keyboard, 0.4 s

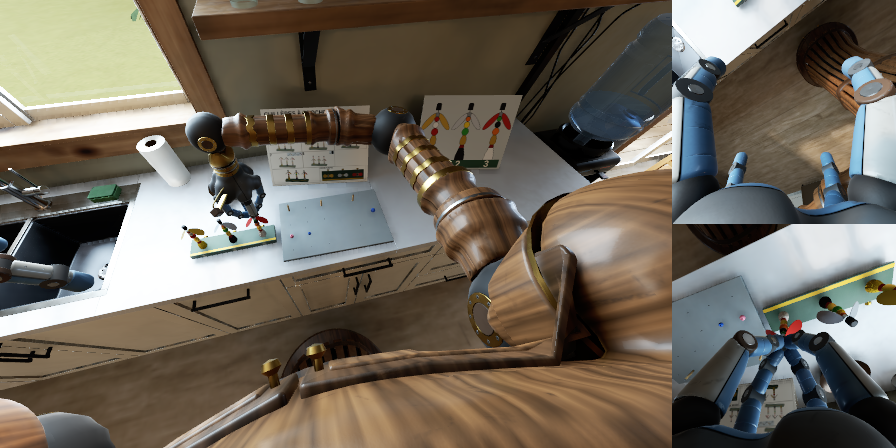R -271 582 423, 0 100 0, -62 0 78, 5, tips 0 -12 178, 12 0 178, 0 12 178, -12 0 178. L -410 265 41, 0 100 0, 90 0 44, 195, tips 0 110 179, 110 0 179, 0 -110 179, -110 0 179. Base. Camera 749, 0 84 54, 100 0 0

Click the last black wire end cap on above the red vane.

R> f16 s1 x5
